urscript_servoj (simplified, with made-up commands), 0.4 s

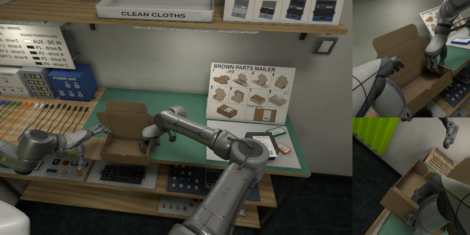R joints 72 50 -73 96 109 -53 -44, 633 -86 878, 0 2 -100, -8 100 2, 3, tips 18 46 130, 25 65 135, 7 65 134, -12 63 132. L joints 92 72 -114 141 13 -43 118, 518 101 978, 4 -33 -94, -95 27 -14, 104, tips 6 39 115, 25 -142 112, 7 -143 112, -11 -143 108. Torso joints 691. Base. Camera 54 -270 1661, 71 8 -70, 11 -99 0
right: servoj([1.2507, 0.8653, -1.2774, 1.6797, 1.9040, -0.9173, -0.7655])
right: rq_move(248)
right: set_thumb([0.018, 0.046, 0.130])
right: set_index([0.025, 0.065, 0.135])
right: set_middle([0.007, 0.065, 0.134])
right: set_ring([-0.012, 0.063, 0.132])
left: servoj([1.6051, 1.2560, -1.9850, 2.4687, 0.2226, -0.7522, 2.0678])
left: rq_move(0)
left: set_thumb([0.006, 0.039, 0.115])
left: set_index([0.025, -0.142, 0.112])
left: set_middle([0.007, -0.143, 0.112])
left: set_ring([-0.011, -0.143, 0.108])
set_torso([0.691])
set_base([0.000, 0.000, 0.0000])

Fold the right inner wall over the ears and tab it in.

right: servoj([1.2523, 0.8640, -1.2804, 1.6796, 1.9002, -0.9178, -0.7620])
right: rq_move(255)
right: set_thumb([0.019, 0.079, 0.109])
right: set_index([0.022, 0.045, 0.127])
right: set_middle([0.006, 0.057, 0.131])
right: set_ring([-0.012, 0.060, 0.131])
left: servoj([1.6062, 1.2558, -1.9855, 2.4677, 0.2256, -0.7505, 2.0666])
left: rq_move(87)
left: set_thumb([0.026, -0.084, 0.118])
left: set_index([0.029, -0.152, 0.107])
left: set_middle([0.005, -0.164, 0.111])
left: set_ring([-0.017, -0.153, 0.107])
set_base([0.000, 0.000, -0.0004])
